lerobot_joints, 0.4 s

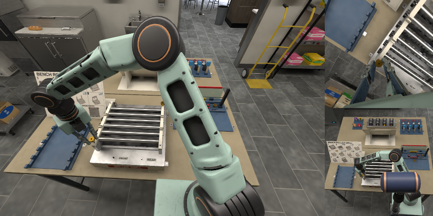R joints -28 47 54 93 -42 62 -136, 257 481 174, 0 1 -100, 77 -64 -1, 25. Torso joints 441. Base. Head 3 50. Camera -3 139 715, 64 3 -76, 5 -100 0
{"j1.pos": -28.4, "j2.pos": 46.6, "j3.pos": 54.4, "j4.pos": 92.8, "j5.pos": -41.5, "j6.pos": 62.5, "j7.pos": -136.2, "grip.pos": 18, "t1.pos": 441.3, "forward.pos": 0.0, "left.pos": 0.0, "turn_left.pos": 0.0, "pan.pos": 3.0, "tilt.pos": 49.8}

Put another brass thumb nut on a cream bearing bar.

{"j1.pos": -28.8, "j2.pos": 47.2, "j3.pos": 53.8, "j4.pos": 93.3, "j5.pos": -42.1, "j6.pos": 61.5, "j7.pos": -135.8, "grip.pos": 11, "t1.pos": 441.3, "forward.pos": -0.1, "left.pos": 0.2, "turn_left.pos": 0.0, "pan.pos": 3.0, "tilt.pos": 49.8}
